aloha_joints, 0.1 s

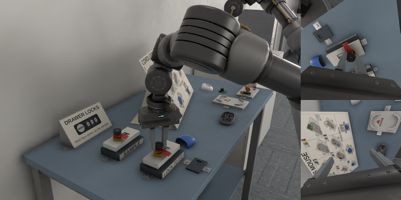R joints 137 42 -99 131 -84 18 -96, 457 -261 243, 38 0 -92, -92 -7 -38, 110. L joints 120 28 -122 106 -67 21 110, 521 228 82, 0 0 -100, 81 58 0, 24. Torso joints 610. Camera 300 918 538, 31 -87 -40, -94 -33 0
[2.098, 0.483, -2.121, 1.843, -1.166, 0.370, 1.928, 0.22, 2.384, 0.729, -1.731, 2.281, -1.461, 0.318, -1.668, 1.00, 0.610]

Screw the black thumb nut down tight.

[2.132, 0.462, -2.182, 1.848, -1.108, 0.390, 1.427, 0.00, 2.385, 0.729, -1.731, 2.280, -1.461, 0.318, -1.669, 1.00, 0.609]
